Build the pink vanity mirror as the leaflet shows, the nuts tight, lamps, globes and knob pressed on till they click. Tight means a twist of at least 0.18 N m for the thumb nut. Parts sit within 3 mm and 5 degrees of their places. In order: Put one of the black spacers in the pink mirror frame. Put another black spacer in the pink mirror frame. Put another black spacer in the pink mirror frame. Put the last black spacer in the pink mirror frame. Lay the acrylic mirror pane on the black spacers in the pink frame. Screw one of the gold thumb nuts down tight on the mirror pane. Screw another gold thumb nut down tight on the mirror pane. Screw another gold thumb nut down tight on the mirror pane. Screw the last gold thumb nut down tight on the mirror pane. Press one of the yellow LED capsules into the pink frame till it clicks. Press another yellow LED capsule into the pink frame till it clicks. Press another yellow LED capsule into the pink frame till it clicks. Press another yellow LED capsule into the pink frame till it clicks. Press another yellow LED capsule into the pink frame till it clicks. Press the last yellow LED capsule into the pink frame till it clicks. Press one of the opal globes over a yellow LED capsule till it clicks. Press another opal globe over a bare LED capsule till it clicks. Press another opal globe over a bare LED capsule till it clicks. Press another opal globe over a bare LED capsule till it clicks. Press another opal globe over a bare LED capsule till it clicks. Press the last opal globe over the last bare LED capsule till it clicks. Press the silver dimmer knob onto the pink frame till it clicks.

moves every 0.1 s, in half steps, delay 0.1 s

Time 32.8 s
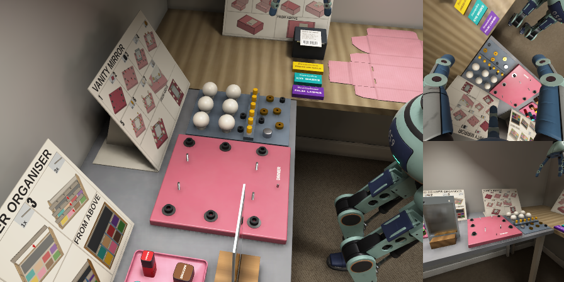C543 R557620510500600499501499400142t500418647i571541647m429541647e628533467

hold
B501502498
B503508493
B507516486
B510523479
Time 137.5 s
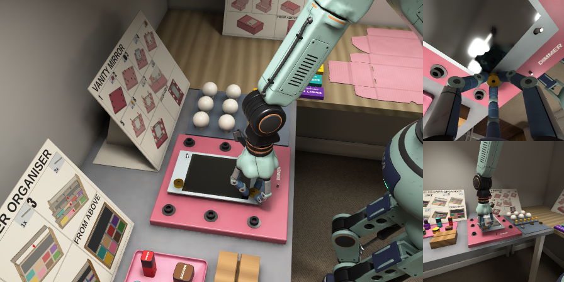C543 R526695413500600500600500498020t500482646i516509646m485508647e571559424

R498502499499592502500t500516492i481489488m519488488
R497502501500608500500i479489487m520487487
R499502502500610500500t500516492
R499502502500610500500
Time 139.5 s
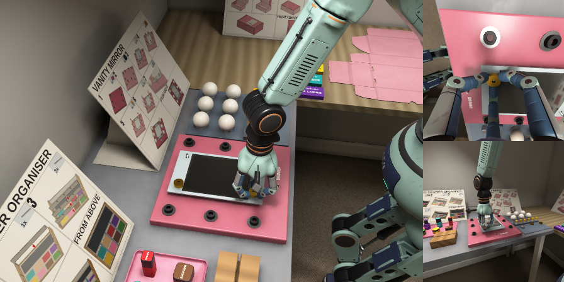C543 R526695414500600500426500567018t500482646i516508646m486508646e571560424

R500502500497610501500
R498502499498610499500
R499502497500608500500i478489487
R499502497500610500500
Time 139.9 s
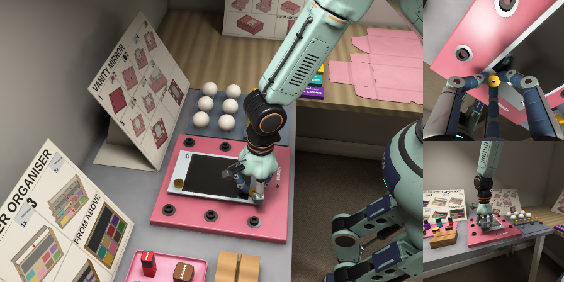C543 R526696413500600500500500600018t500482646i516508646m486508646e571559424

R498502499500612500500t500512494i483492491m515492491
R498502499500608500500t500504499i494497498m505497498
R498502499499592502500t500499500i501500500m499501500
R500502500500520500500t500497500i503501500m498501500
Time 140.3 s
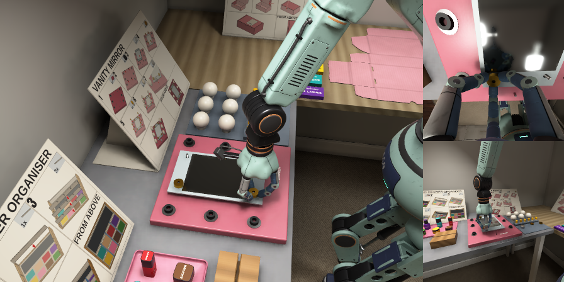C543 R526696413500600500573500568019t500482646i516509646m486508646e571560424

R500502500502436501500t500495500i504502500m497502500
R500502500502396501500
R500500500500390500500t500499500
R499500502501390498500t500499500m497502500
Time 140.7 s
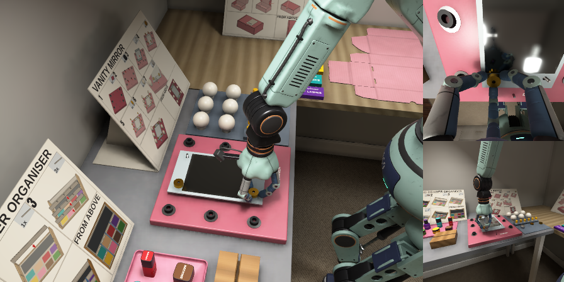C543 R526696413500600500554500584027t500478646i520511646m483510646e571560424

R497500501500388500500m497502500
R498500499500388500500i500501500
R500500500500392500500t500499500m498501500
R500500500500388500500
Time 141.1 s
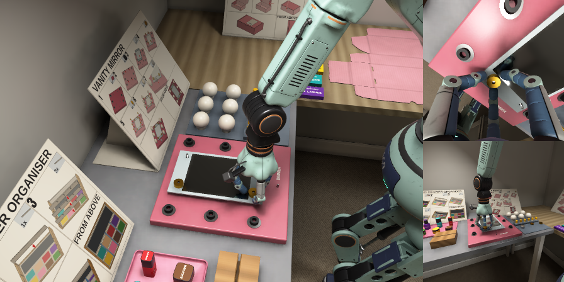C543 R526696413500600500474500597031t500477646i521511646m480512646e571560424

R500500500501390498500i501501500
R500500500503392499500
R500500500500390500500
R500500500500390500500
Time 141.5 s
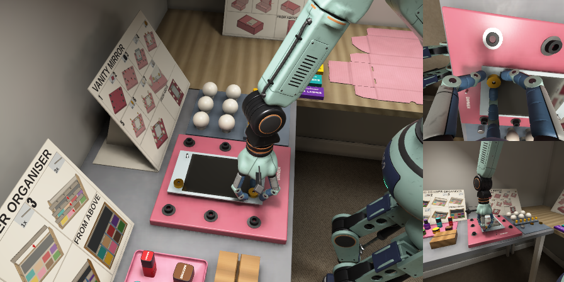C543 R526696413500600500411500546032t500476646i521512646m479512646e571560424

R500500500500390500500
R500500500500388500500
R500500500500390500500
R500500500503390499500
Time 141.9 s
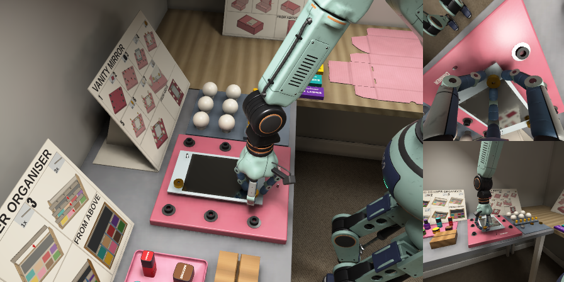C543 R526696413500600500406500465033t500476646i521512646m479512646e571560424

R500500500503390499500
R498500499500388500500
R500500500500392500500
R499498502500390500500
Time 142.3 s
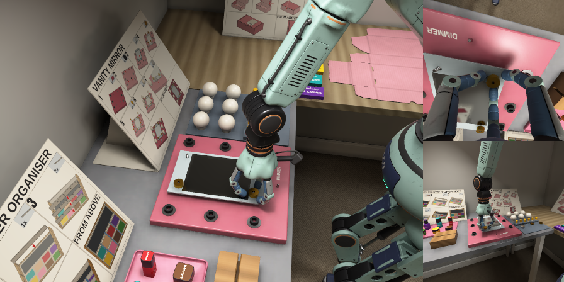C543 R526696413500600500463500407033t500476646i521512646m479512646e571560424

R500498500500388500500t500504500i496498500m504498500
R500500500502390501500
R500502500502398501500i496498500m504498500
R500502500500436500500t500504500i496498500m504497500
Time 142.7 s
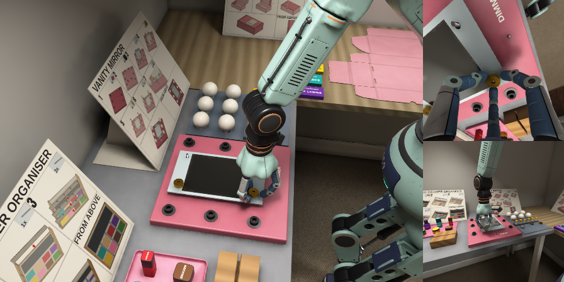C543 R526696413500600500544500410028t500479646i519511646m481511647e571560424

R500500500500476500500t500504500i496498500m504497500
Ri496498500m502499500
Rt500502499i497497498m504498498
R500500500500508500500t500508496i489493494m513493493
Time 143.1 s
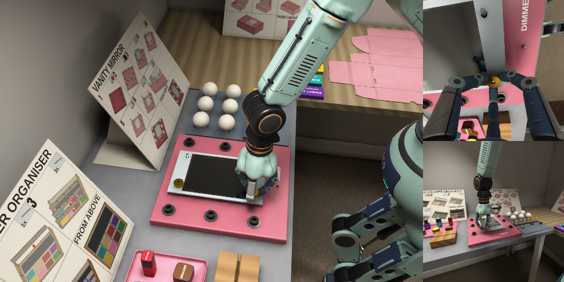C543 R526696413500600500568500427022t500481647i516510647m483510647e571560424

R500500500500544500500t500515492i481489488m520489487
R500500500500582500500t500511494i486492492m516491491
R500500500500600500500t500512494i485492491m515490491
R500498500500602500500t500513494i483490491m516488491
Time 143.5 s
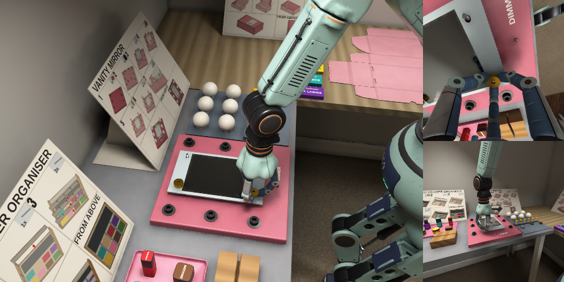C543 R526696413500600500542500409019t500482646i515509646m485510646e571560424

R500498500500602500500t500515493i481489489m518487489
R500498500497602501500t500516492i481489488m519487488
R500498500497604501500
R500498500500602500500m519487488
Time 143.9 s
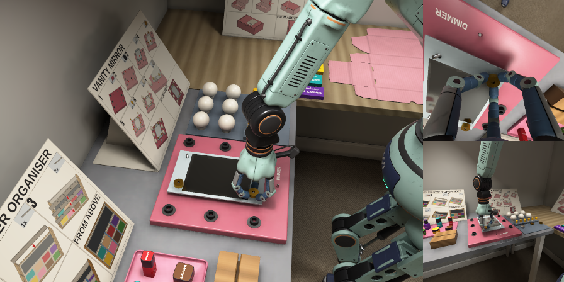C543 R526696413500600500467500406019t500482646i515509646m485509646e571560424

R500498500500602500500
R500498500500602500500
R500498500500602500500
R500498500499602502500
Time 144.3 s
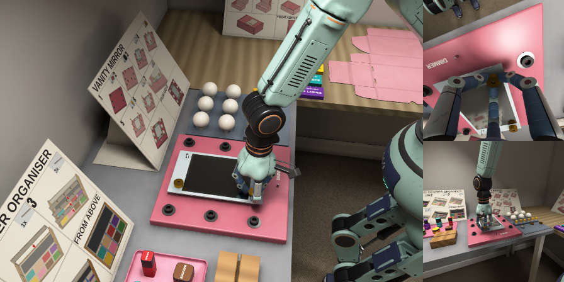C543 R526696413500600500410500456019t500482646i515509646m485509646e571560424

R502498501499602502500
R500498500497602501500
R500498500498602499500
R500498500500602500500
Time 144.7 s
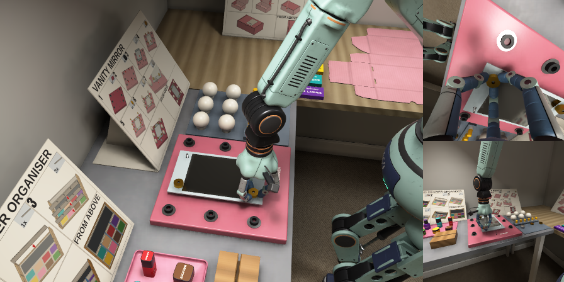C543 R526696413500600500405500531019t500482646i514509646m485509646e571560424

R500498500500604500500
R501498498499604502500
R500498500499604502500i482488489m518486488
R500498500500600500500
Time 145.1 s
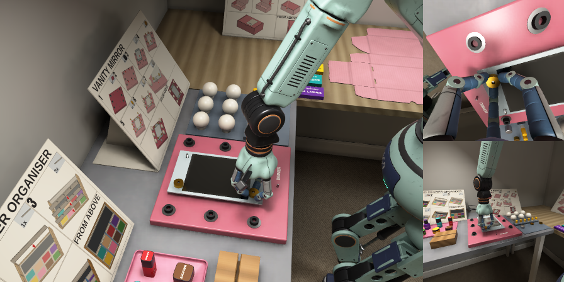C543 R526696413500600500454500589019t500482646i514509646m485509646e571560424

R500498500500602500500
R500498500499604502500
R501498498499604502500
R498498499500600500500t500512494i486491492m514489491
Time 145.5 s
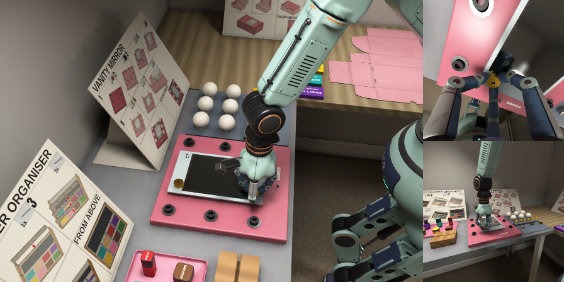C543 R526696413500600500529500596019t500482646i514509646m485509646e571560424

R498498499500600500500t500504499i495497498m505496498
R498498499500590500500t500499500i501500500m499500500
R500500500500516500500t500497500i503501500m497501500
R500500500500432500500t500496499i503502499m497501499
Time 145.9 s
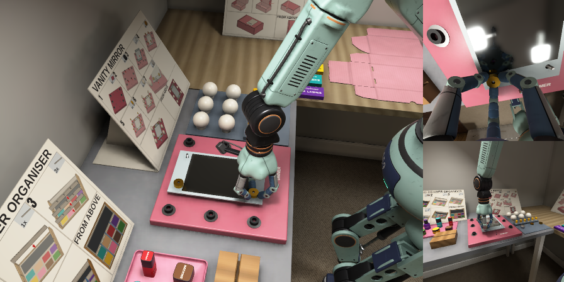C543 R526696413500600500585500552021t500482646i516509646m484510647e571560424

R500500500500396500500t500496500
R500500500500388500500t500498500
R500500500502390501500t500499501i502501501m498501501
R500500500502388501500t500499501i502501501m498501501
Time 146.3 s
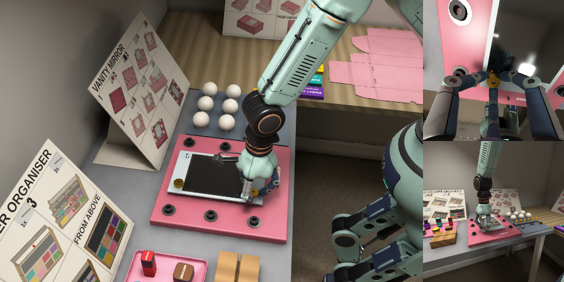C543 R526696413500600500537500593028t500477646i518511646m481511646e571560424

R500500500500390500500i502501501m498501501
R500500500501390498500t500499500
R500500500501390498500t500499500i501500500m499501500
R500500500500390500500i501500500
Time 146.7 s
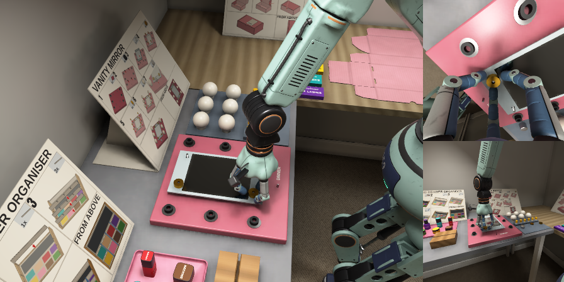C543 R526696413500600500455500590031t500476647i520512646m480512647e571560424

R500500500500392500500
R500500500501390498500
R500500500501388498500
R500500500500390500500
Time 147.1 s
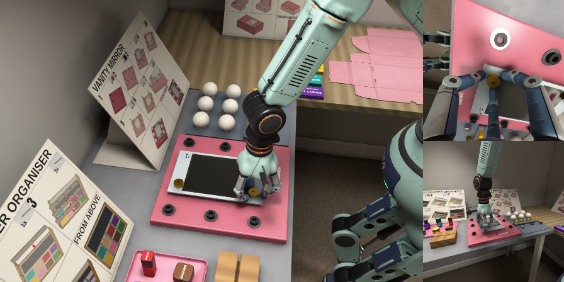C543 R526696413500600500404500527032t500476647i521512647m479512647e571560424

R500500500500390500500
R500500500500390500500
R500500500500392500500
R500500500502388501500
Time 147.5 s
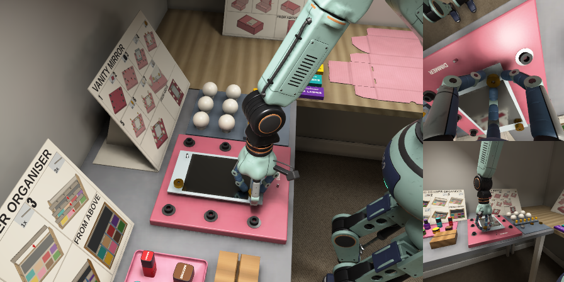C543 R526696413500600500415500448032t500476647i521512647m479512647e571560424

R500500500502388501500
R500500500501390498500
R500500500501390498500
R500500500500390500500t500505500i496498500m504497500
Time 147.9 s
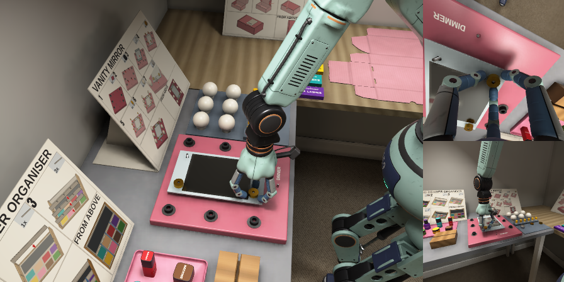C543 R526696413500600500482500402032t500476647i521512647m479512647e571560424

R500500500500392500500
R500500500502396501500t500505500i496498500
R500500500502434501500t500505500i496497500m505498500
R500500500500478500500t500505500i496497500m505498500
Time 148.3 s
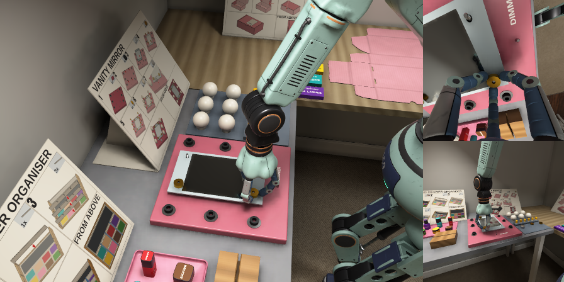C543 R526696413500600500559500419024t500480647i518511647m482510647e571560424

R500500500t500500499i501500500m505498500
Rt500507497i492495496m507496496
R500502500500508500500t500513493i484490490m515491490
R500502500500546500500
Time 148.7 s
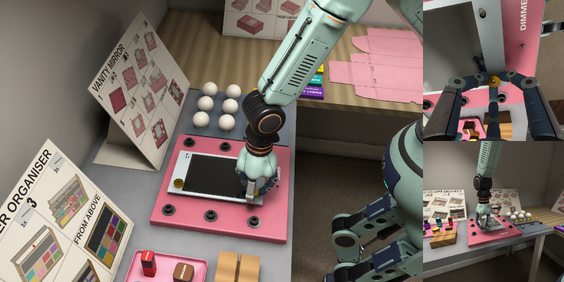C543 R526696413500600500567500426022t500481647i517511647m484509647e571560424

R500500500500588500500i485490492m514492492
R500498500500606500500t500513494i485490492m514490492
R500498500500610500500t500515493i483489490m516489490
R502498501499610502500t500516492i480488488m517487489
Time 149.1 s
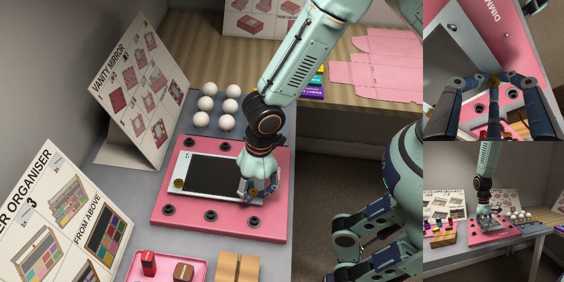C543 R526696413500600500519500402019t500483646i516509646m486510646e571560424

R502498501499612502500t500517491i479488487m518487488
R502500501498612499500m518486488
R500498500498610499500i480488488
R500498500500610500500
